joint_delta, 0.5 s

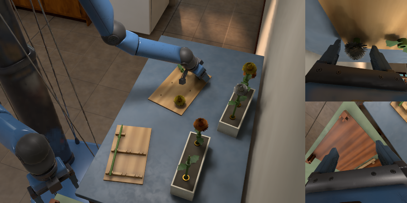R joints 0 0 112 0 -108 11, 441 -216 210, 7 0 -100, 20 98 1, 94. L joints 47 12 58 -28 -43 50, 368 635 36, 8 57 -82, -99 15 0, 74. Torso joints 845. Base. Camera 905 -324 1048, -44 50 -75, 75 66 0

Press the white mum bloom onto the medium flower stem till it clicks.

L500501499500500500474 B500500500
